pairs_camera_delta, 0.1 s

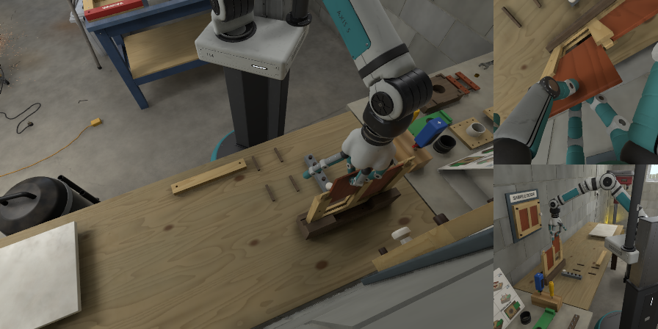R 262 23 631, 6 54 84, 37 77 -52, 7, tips 0 -7 146, 110 -36 130, 8 10 148, -9 10 148, -111 -36 130. Base. Camera 906, -7 -50 -86

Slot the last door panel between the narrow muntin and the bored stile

position x=+2 y=+16 z=+30 rotation rx=-0.4 ry=+0.1 rz=+0.1 grip=-7 thumb thumb_x=+0 thumb_y=+7 thumb_z=-4 index index_x=+1 index_y=+0 index_z=-1 middle middle_x=+0 middle_y=-6 middle_z=-2 ring ring_x=-1 ring_y=-5 ring_z=-2 little little_x=+0 little_y=+0 little_z=+0
